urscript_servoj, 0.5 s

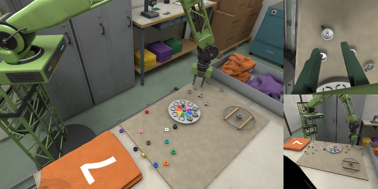R joints -2 65 85 0 30 -61, 972 30 56, 0 0 -100, 89 -45 0, 38. Torso joints 849. Base. Camera 580 -760 741, 4 73 -68, 100 -6 -1
servoj([-0.0337, 1.1397, 1.4881, -0.0086, 0.5166, -1.0628])
rq_move(161)
set_torso([0.849])
set_base([0.000, 0.000, 0.0000])

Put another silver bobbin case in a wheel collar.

servoj([-0.0516, 1.1663, 1.4591, -0.0031, 0.5194, -1.1820])
set_base([0.000, 0.000, -0.0002])
